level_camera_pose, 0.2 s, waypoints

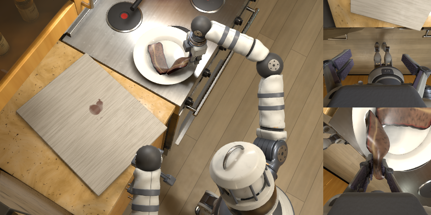R 181 1295 700, 0 100 0, -32 0 95, 19. L 10 1164 216, 0 100 0, 51 0 86, 120. Camera 1375, 4 93 36, 100 -5 0
R545824425500600500468500595019 L502791304500600500551500586120

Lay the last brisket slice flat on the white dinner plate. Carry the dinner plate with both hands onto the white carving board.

R545824429500600501453499588018
